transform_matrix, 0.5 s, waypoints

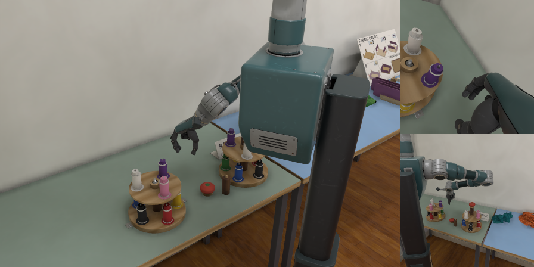R 401 -196 186, -1 0 -100, 100 -1 -1, 44, tips 15 17 124, 24 75 125, 6 78 125, -10 40 65, -22 39 59. Base. Camera -110 793 885, 36 -79 -50, -91 -41 -1
matrix: 0.013 1.000 -0.008 0.401 1.000 -0.013 0.005 -0.196 0.005 -0.008 -1.000 0.186; gripper: 0.044; thumb: 0.015 0.017 0.124; index: 0.024 0.075 0.125; middle: 0.006 0.078 0.125; ring: -0.010 0.040 0.065; little: -0.022 0.039 0.059
base: 0.000 0.000 0.000

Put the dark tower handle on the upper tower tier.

matrix: -0.255 0.967 -0.005 0.263 0.967 0.255 0.008 -0.248 0.009 -0.003 -1.000 0.114; gripper: 0.043; thumb: 0.015 0.018 0.124; middle: 0.006 0.076 0.125; ring: -0.010 0.040 0.066; little: -0.021 0.039 0.060
